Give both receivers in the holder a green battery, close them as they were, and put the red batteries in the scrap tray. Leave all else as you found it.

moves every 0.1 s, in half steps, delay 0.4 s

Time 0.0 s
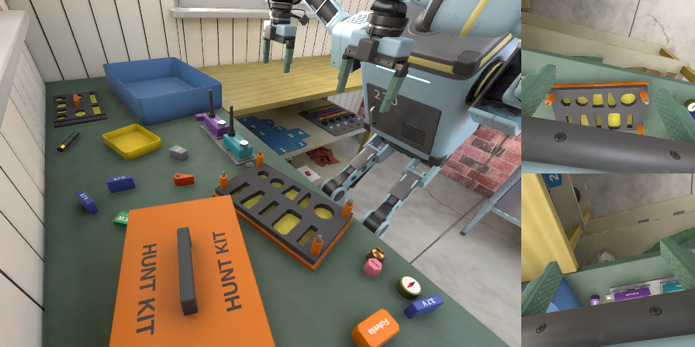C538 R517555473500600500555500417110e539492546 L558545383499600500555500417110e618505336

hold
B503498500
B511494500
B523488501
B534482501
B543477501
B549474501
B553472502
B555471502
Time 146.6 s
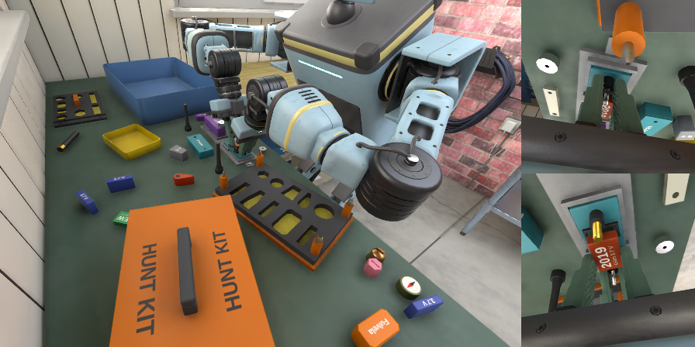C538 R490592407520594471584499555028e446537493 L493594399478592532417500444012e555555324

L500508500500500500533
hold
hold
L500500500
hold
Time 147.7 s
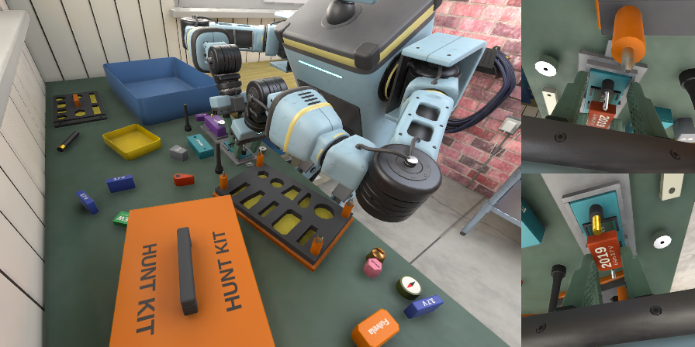C538 R490591407520594471583499555028e446537493 L493595399478592532417500444045e555555323

R399486510508542501500e500484533 L536444455494500495500
R390500510508552501500e501486531 L552460433492500494500
R388506511505556502500e502492525 L563476423488500492500
R385512512505558504500 L567484420487500490500
R388512511502558505500 L566486418485500489500
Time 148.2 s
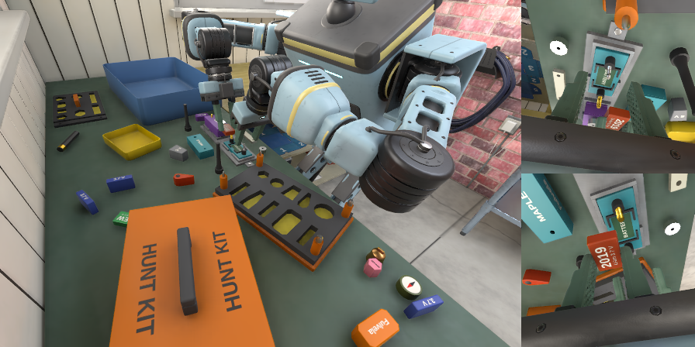C538 R476582408515594471591498542028e446532499 L496580396478593531417499444045e558546320

R388512511500558504500 L566488416485500489500
R388510511498558504500 L568488417485500489500e580478479
R388510511495558502500e500502504 L566486416485500489500
R388510511492556503500e500500500 L566486418485500489500
R392510511494548504500 L566486418485500489500
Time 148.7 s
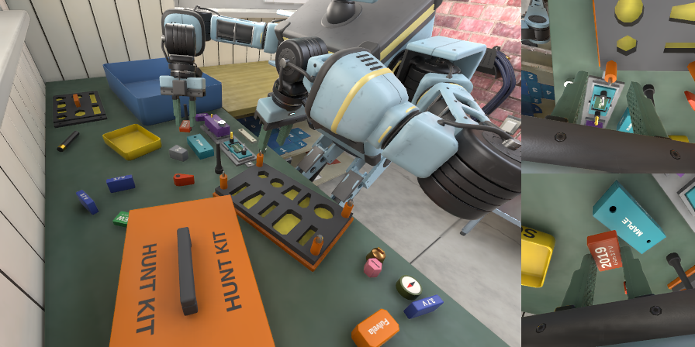C538 R445584411497596472599500488028e446532504 L513574374486597520417499444045e578540312

R402510509496534505500 L566486418485500489500
R423512505497520503500 L564486421487500490500
R454516504497508501500 L558488430490500493500
R479514502 L544496445
R494506499499500502500 L528506467496500498500
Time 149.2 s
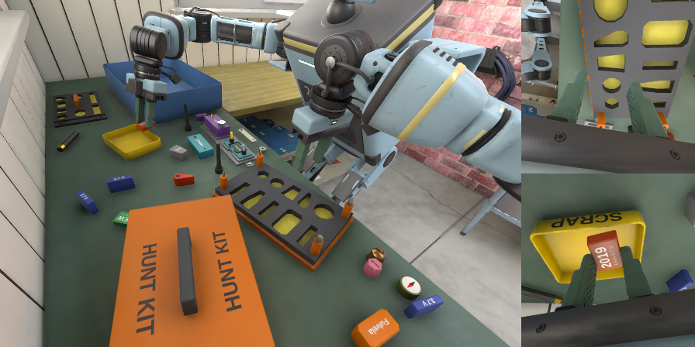C538 R414587415481595473581500442028e446533503 L532570351495600506417500444045e600536309

L514508484
L502506495
hold
L500500500
hold
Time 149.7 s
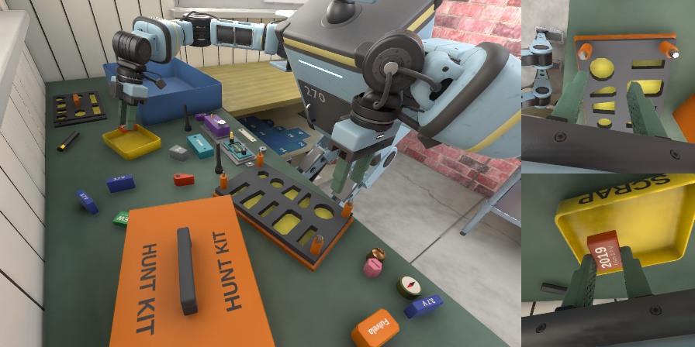C538 R405590415478594473577500437028e446535501 L544569336499600500417499444045e614536310

R501506503
R504516506
R506524507
R503526503
R502526501
R500526500
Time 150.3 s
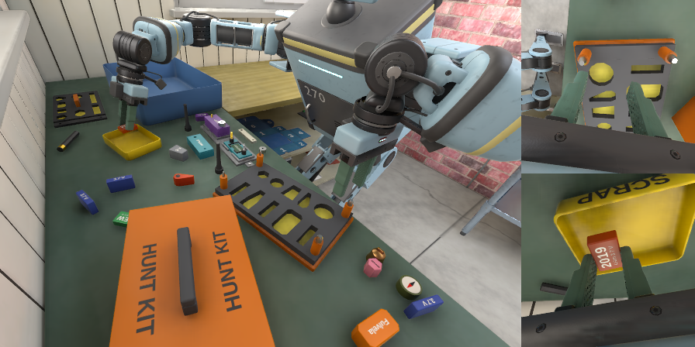C538 R406591416478594473577500437028e446536502 L544570336499600500417499444045e614537310

R500520500
R500514500e499500497
R500508500
hold
hold
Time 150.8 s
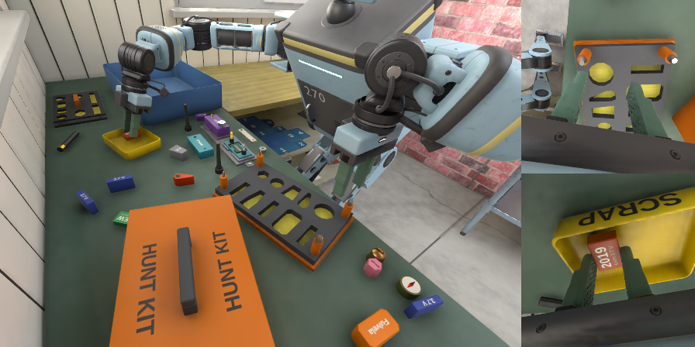C538 R406598416478594473577500437028e446539503 L544570336499600500417499444045e614537310

hold
R500504500501500498511 L500500500500500500524
hold
hold
hold
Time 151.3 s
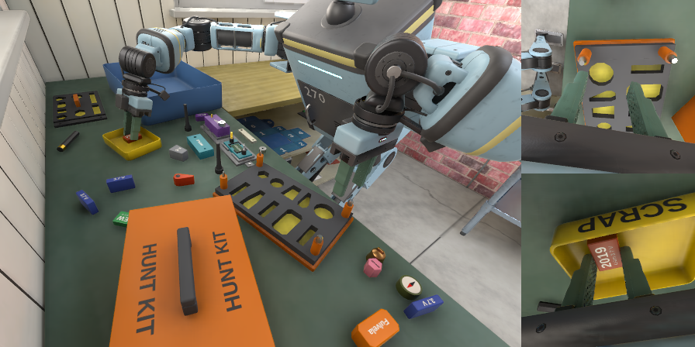C538 R406599416478594473577500437028e446539502 L544570336499600500417499444045e614537310

R500490500 L501496494500498500500
R500476500 L501490483
R509460509502496501500 L505488460499488502500e515490505
R527446528505488502500 L508492433497472503500e534492507
R545442546510476502500 L511498413495452506500
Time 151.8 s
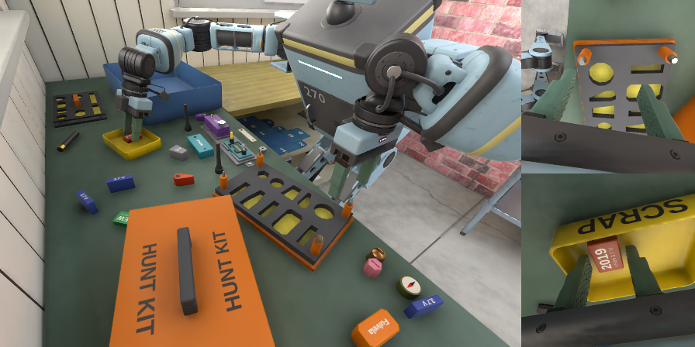C538 R406599416479594473577499437039e446539502 L545569335499600500417499444069e614537310

R559452559517460501500 L512502405494432508500
R568464568522450501500 L512502400493420510500
R571470571523444502500e514480557 L510500399492416514500
R572472574522442499500e517478556 L510500399493414516500e515498505
R572470574521442498500 L512500400494414517500
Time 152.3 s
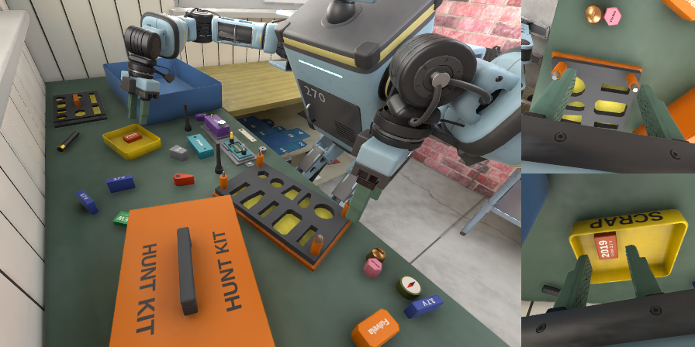C538 R415586425482596477588505452039e447532512 L547568316496600496443495418069e622536312

R572472574521442496500 L512500400496416518500
R573470572520440496500 L510498399497416521500
R573470572519440493500 L508500398498418523500
R572470574517442492500e524492548 L510500399498422523500
R567472570512452492500e526492545 L510500404500434520500
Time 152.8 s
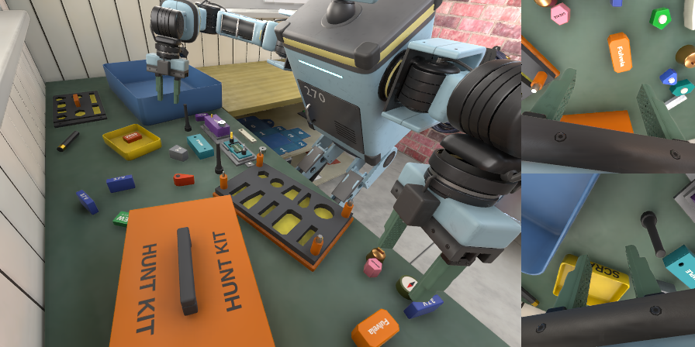C538 R435577445491599488599510506039e452528527 L550568288489598486521488403069e628537314

R562474563510466493500e525496542 L507500416501454513500
R549484548507478494500 L505504436500474509500
R530500531 L502512461500490504500
R515506515501496498500 L500512480499498502500
hold
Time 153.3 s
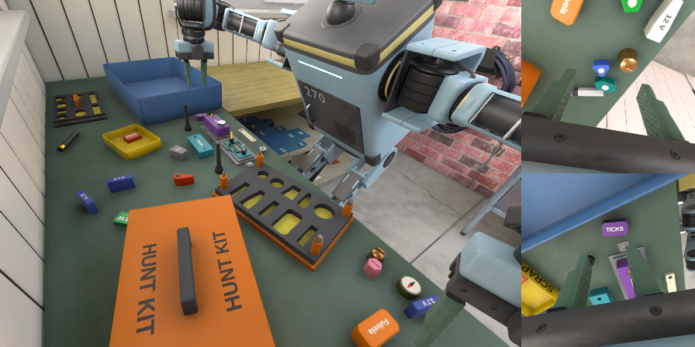C538 R454569464499600499586501551039e459527541 L554568262483596477577499437069e626537313

L500502500
R500500500
hold
B499502497
B499506489
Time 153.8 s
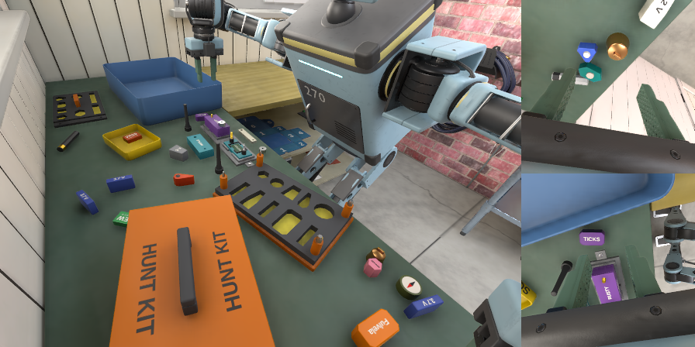C538 R458569468500600500583500556039e461528544 L554570256482595476580501441069e624538313

B498512478
B497518467
B497524458
B497528450
B496531444
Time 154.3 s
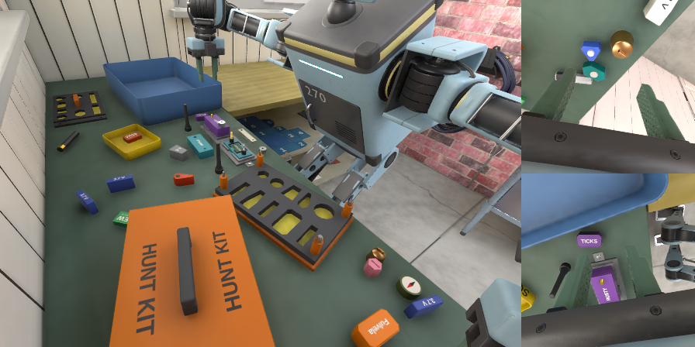C538 R460569471501600500585500553039e466528546 L549570256481595477578500438069e621538310

B496534440
B496535438
R500500498 B496534438
B497532441
B497529446
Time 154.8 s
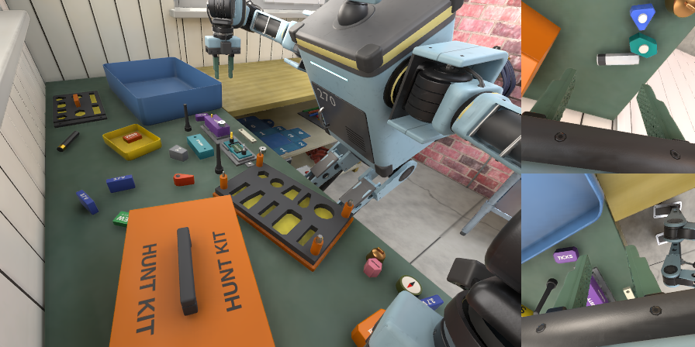C538 R475569482501600500594500535039e496528555 L521570253477595481565500424069e602538292

B497526453
B497521462
B498515472
B499509483
hold
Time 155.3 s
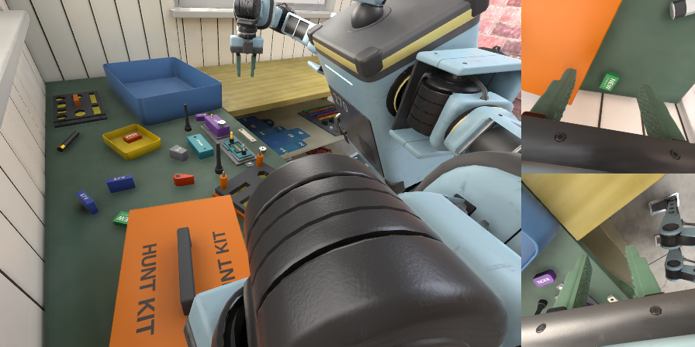C538 R494569490500600500599500514039e529528557 L488570257474596487547500411069e576538277

hold
hold
hold
hold
L497496488
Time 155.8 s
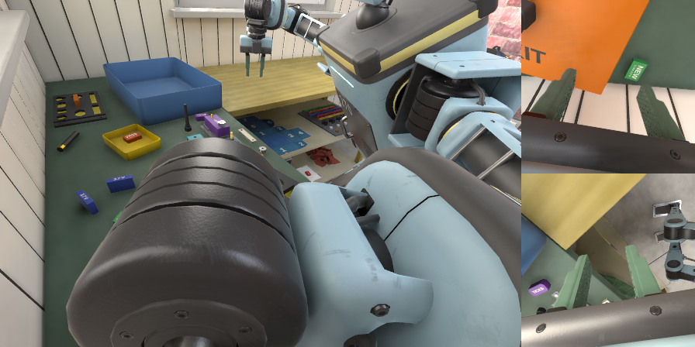C538 R499569491500600500600500508039e538528556 L480570259473596488541500409069e569538275

L492494475
L484500449500504500500
L476514426500506500500
L475536418500506500500
L478556426498506500500
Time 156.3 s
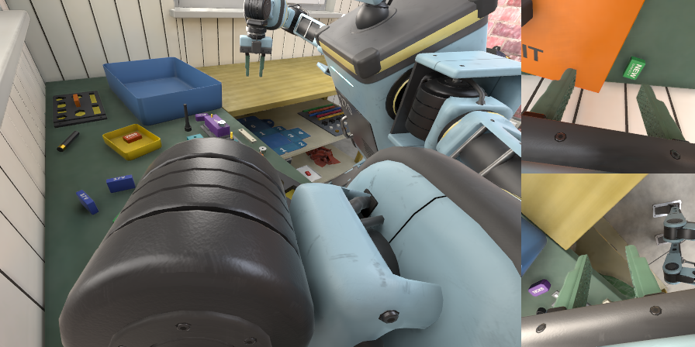C538 R499569491500600500600500508039e538528556 L480569256473596488541501409069e568538275

L485568445498506500500
L491572469498506500500
L497558486
L500536494
L500516498
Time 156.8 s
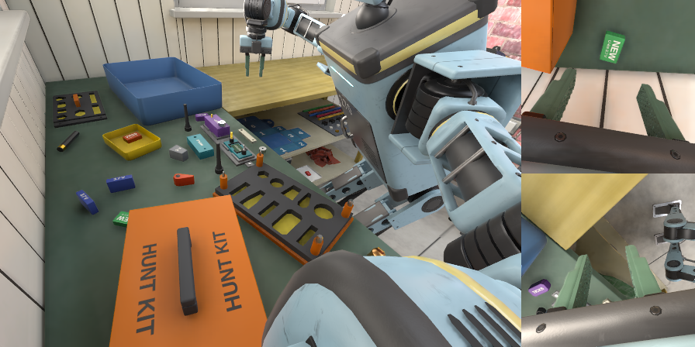C538 R499569491500600500600500508039e538528556 L474580237472596490536500407069e557540278

hold
hold
L502514504
L504530506502502500500
L504536504
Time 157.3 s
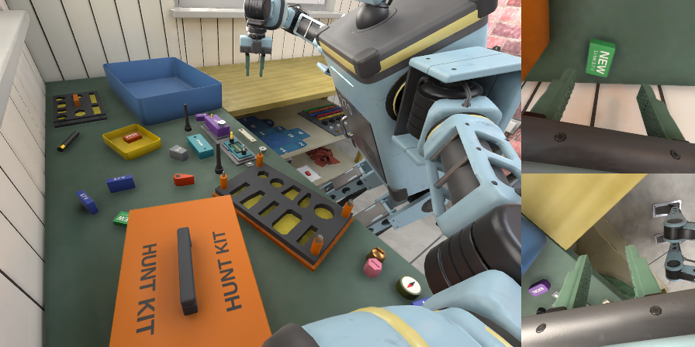C538 R499569491500600500600500508039e538528556 L473589235472595489535500406069e556543279

L502532502
L500522502
L500514500
hold
L500502500
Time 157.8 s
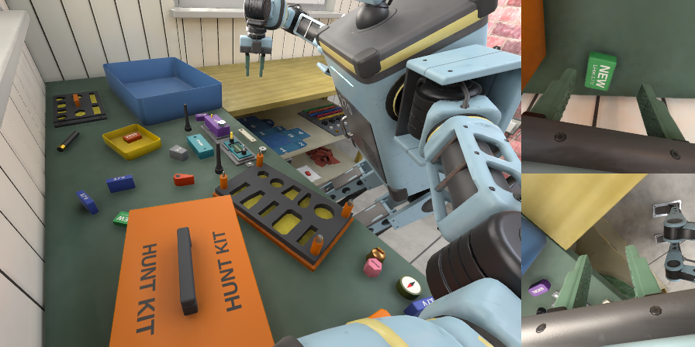C538 R499569491500600500600500508039e538528556 L474596236472596490534500406069e557546278

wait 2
L500500500500500500460
L500500500500500500460
L500500500500500500460
L500500500500500500460
L500500500500500500462
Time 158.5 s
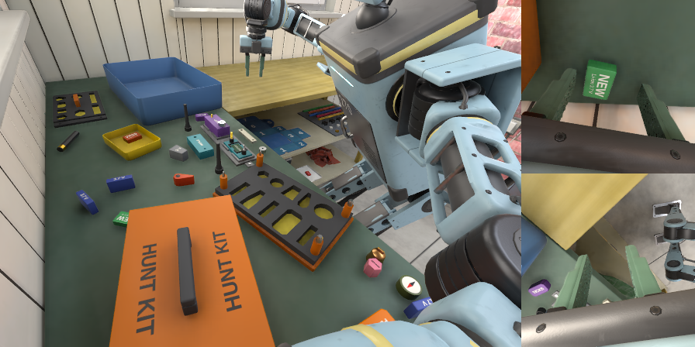C538 R499569491500600500600500508039e538528556 L474598236472596490534500406069e557546278

hold
L500490500
L500474500e500484498
L500450502
L500426506
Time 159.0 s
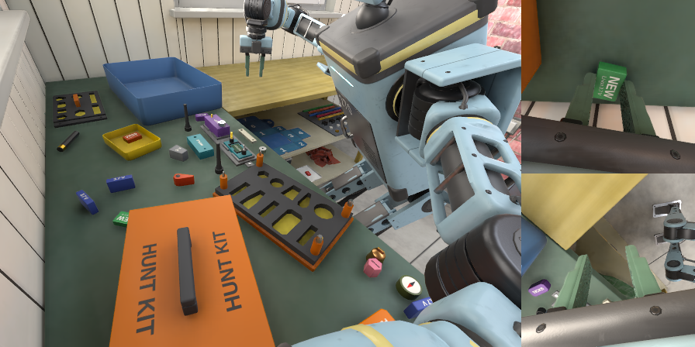C538 R499569491500600500600500508039e538528556 L474598236472596490534500406028e557546278

L501410516498504498500
L503402532498510498500
L506406552500514496500
L508418570500520494500
L509432584500524494500
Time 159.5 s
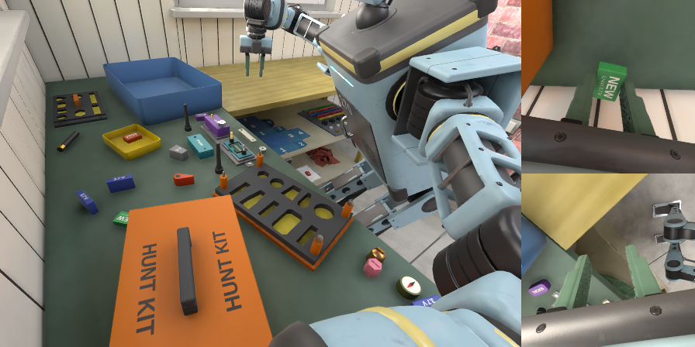C538 R499569491500600500600500508039e538528556 L474585237472595490533500406028e558541278

L512446593500528494500
L513458603500532494500e510486495
L513470607501536494500
L513478609501536494500
L513486611501536494500
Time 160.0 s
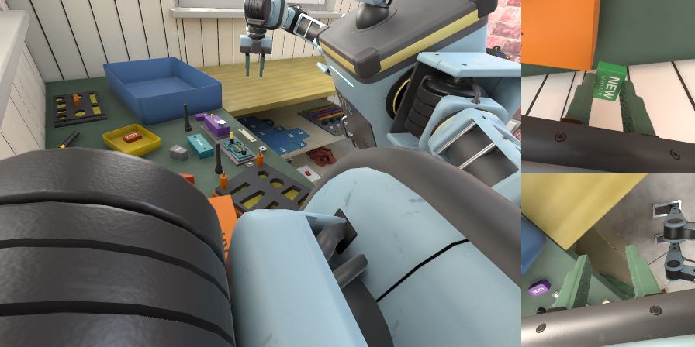C538 R499569491500600500600500508039e538528556 L476562255474596493516497401028e561536277

L513492613501536494500
L514496615501536494500
L514500615503536494500e480494506
L514504615504536496500
L513506613504536498500
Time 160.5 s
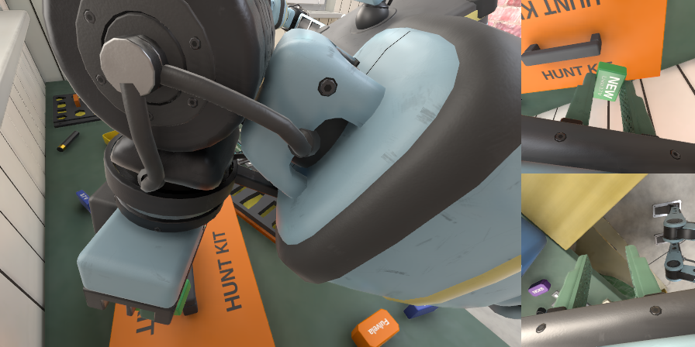C538 R499569491500600500600500508039e538528556 L480555285478598500483497402028e561535277

L513510613504536498500
L511510613504536498500
L513512613504536498500
L513514611504536498500e456500522
L513514609504536500500
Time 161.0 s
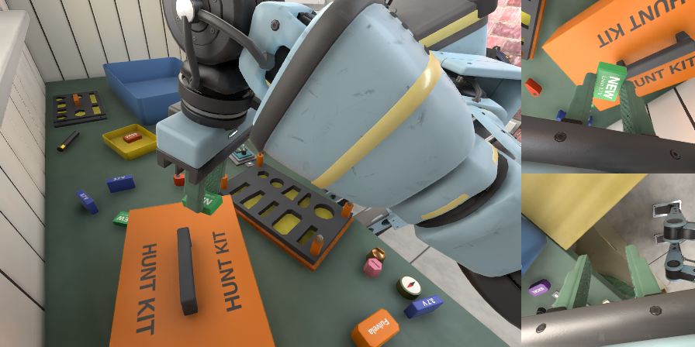C538 R499569491500600500600500508039e538528556 L484555316483598508451498413028e553535280

L513514611504536500500
L513518611504536500500
L513516609506534501500
L513516609506534501500e442504549
L513516609506534503500e444502551
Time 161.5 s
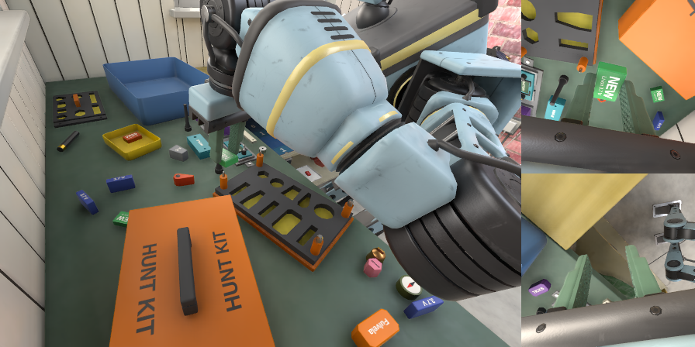C538 R499569491500600500600500508039e538527556 L487559347488598515424501435028e539535287

L513516609506534503500
L513516609506534503500
L513516609506530503500
L513516607504524504500
L513516607504520504500e454502578
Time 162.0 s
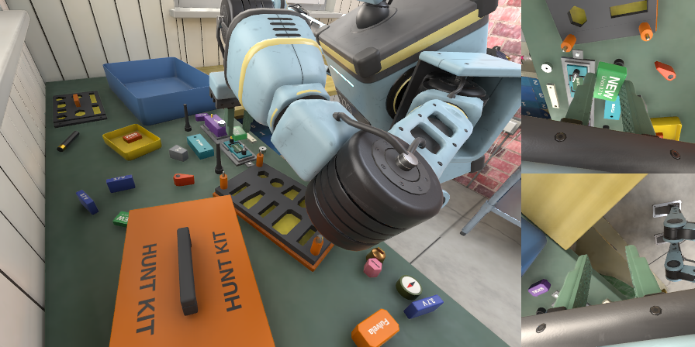C538 R499569491501600500600499508039e538528556 L491563378493597523407502463028e523537301

L513516605504516502500e460498578
L512514597504510502500e466502577
L508516578502506502500
L506518548
L502514522
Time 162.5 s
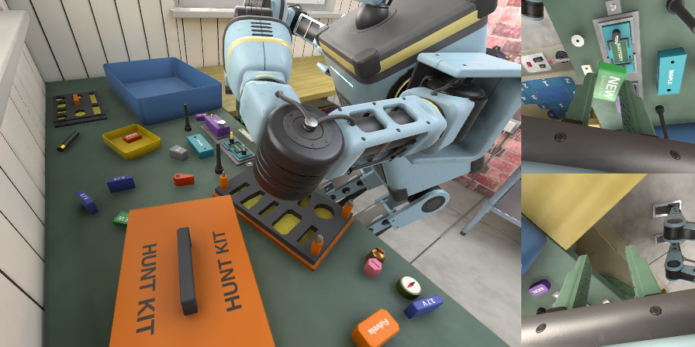C538 R499569491500600500600500508039e538528556 L494568408496596528401500487028e509539323

L500508506
hold
hold
hold
B500498503
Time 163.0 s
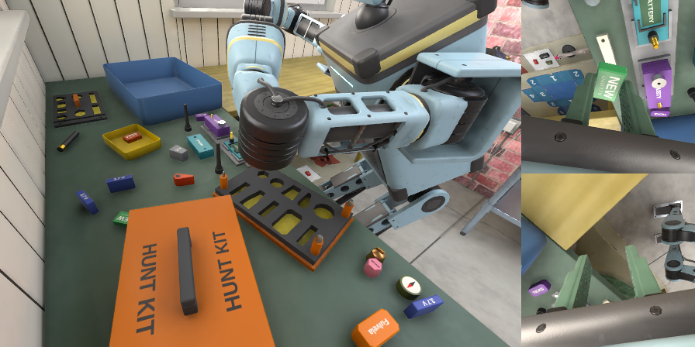C538 R499569491500600500600500508039e538528556 L496572423497596529400499491028e505541333

B501494511
B503488522
B504481534
B505476544
B506472552
B507469557
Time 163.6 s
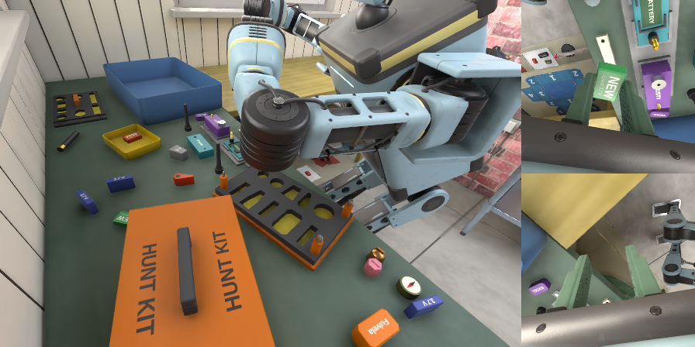C538 R497569491500600500599500510039e533528557 L496572422496596529401499489028e508541333

B508467561
B508466562
B508467562
B508469558
B507472553
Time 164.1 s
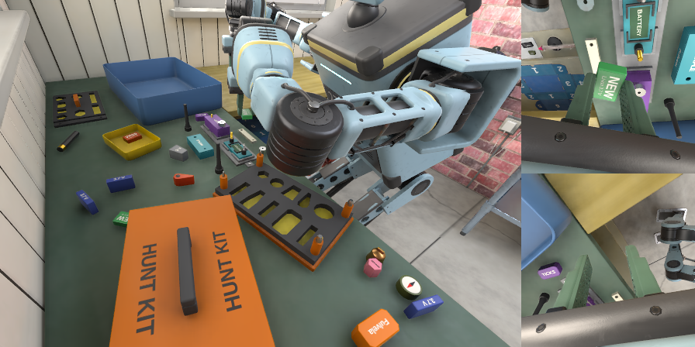C538 R480569484500600500596500529039e501528555 L492572417491596528404499470028e522541331

B505476545
B504481536
B503486526
B502492515
hold
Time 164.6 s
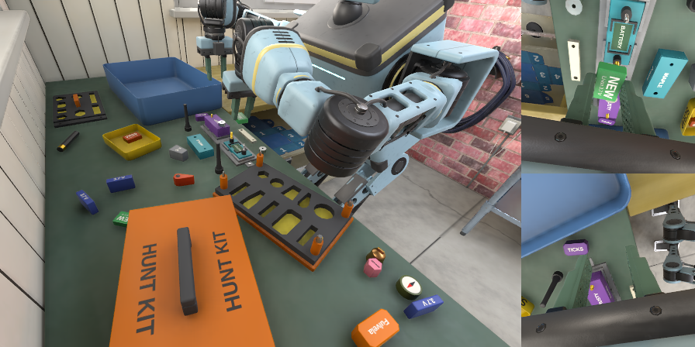C538 R462569473501600500587499549039e469528547 L489572410485596525413499450028e537541332

hold
hold
hold
hold
L498518499
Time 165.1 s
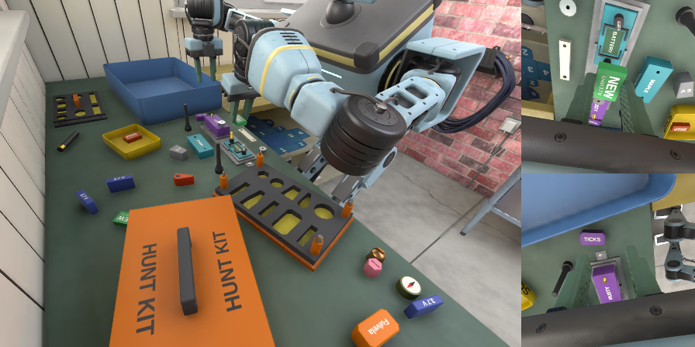C538 R458569468501600500583499555039e461528544 L488572407483596524417499444028e540541333

L498538499
L497562501
L497578501500498500500
L499566502
L502540501
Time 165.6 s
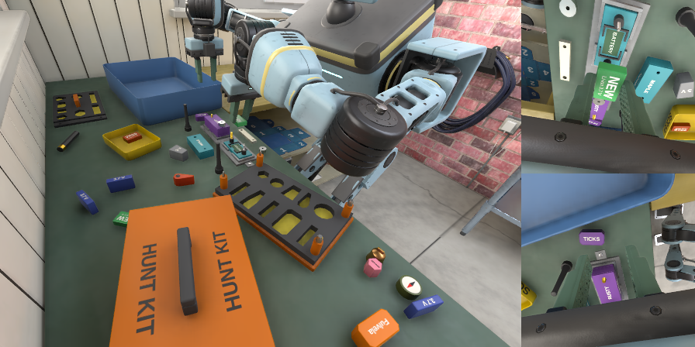C538 R458569468501600500583500555039e461528544 L488575407483596524417499444028e540543333

L502518501
hold
hold
hold
L500502496
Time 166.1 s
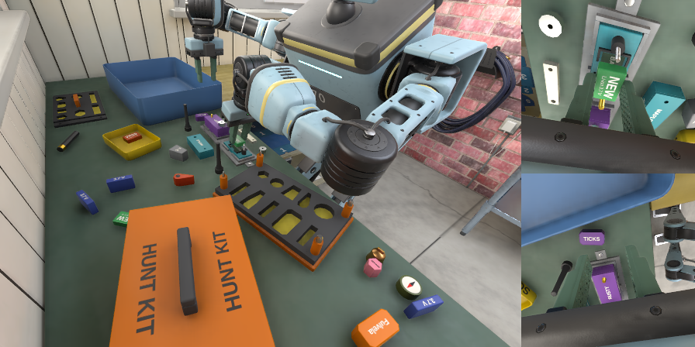C538 R458569468501600500583500555039e461528544 L488591407483596524417500444028e542552333

L501506494499502497500
L500508496
L500508500500500500500
L500506500
L500506500
hold
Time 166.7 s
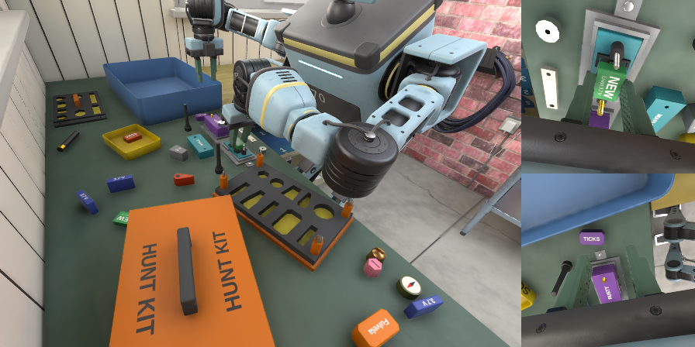C538 R458569468501600500583500555039e461528544 L488592406484596523417500444028e542552333

hold
L502502501
hold
L501500503
hold
L499502502
L500504500
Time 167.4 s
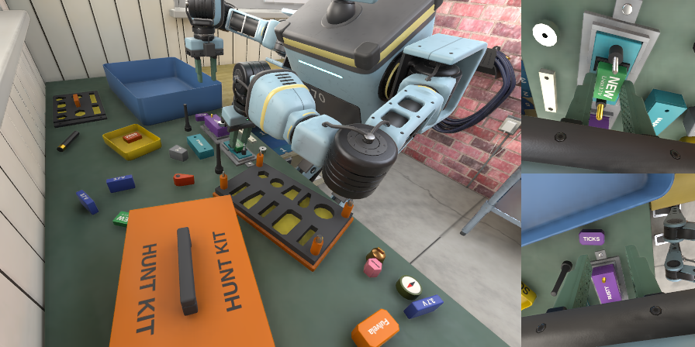C538 R458569468501600500583500555039e461528544 L488593406484596523417500444028e542552332

hold
hold
hold
L500506500
L500512500
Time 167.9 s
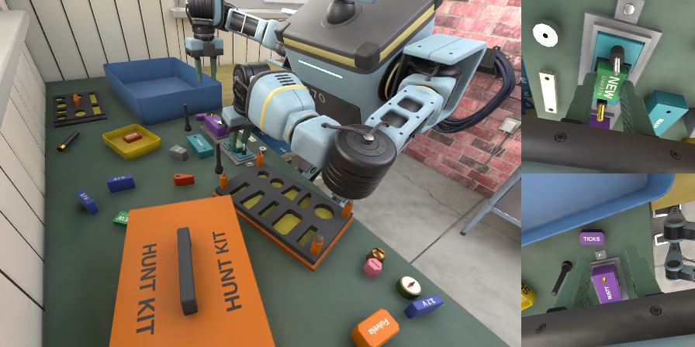C538 R458569468501600500583500555039e461528544 L488593407484596523417500444028e542553333

L500514500
L500520500
L500524500
L500526500
L500520500
L501510498
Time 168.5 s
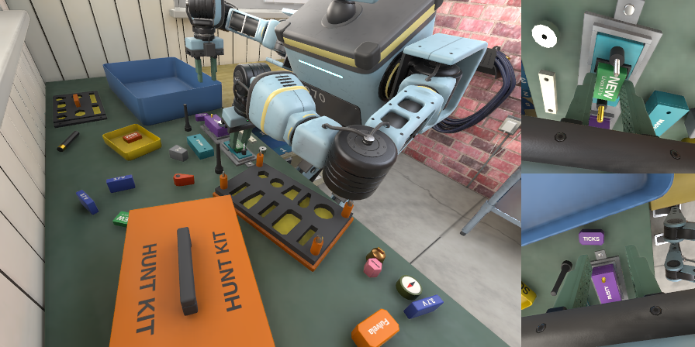C538 R458569468500600500583500555039e461528544 L488594407484596524417499444028e542553333

L501500498e498492499
L500492500e495486502
L500490500
hold
L500498500
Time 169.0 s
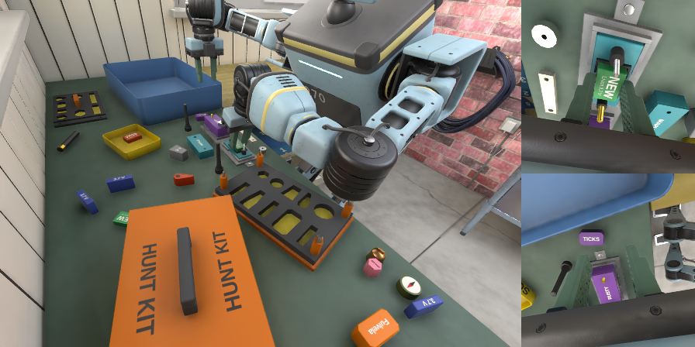C538 R458569468501600500583500555039e461528544 L488593407484596524417500444028e542553332

hold
hold
L500504500
L500508500
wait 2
L500500500
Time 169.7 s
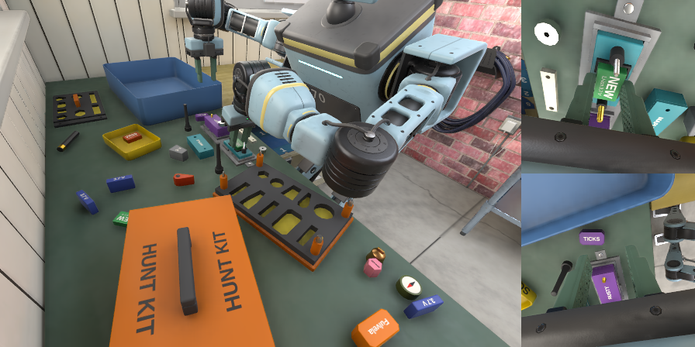C538 R458569468501600500583500555039e461528544 L488593407484596523417500444028e542552333

hold
R500500500500500500492 L500500500500500500517
hold
hold
hold
R501500498 L500498500
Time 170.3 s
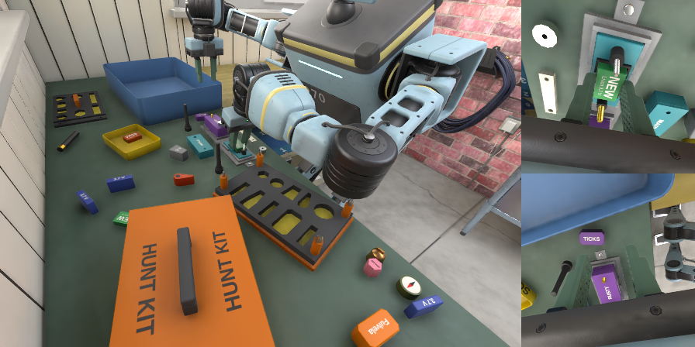C538 R458569468501600500583500555031e461528544 L488593407484596523417500444034e542552333

R509498491 L501486498
R521500483 L505470494
R538514464 L520454474498500499500
R553532449 L537448451496500498500
R564542439 L552460431495500496500
R567546438e466494419 L559472421494500495500
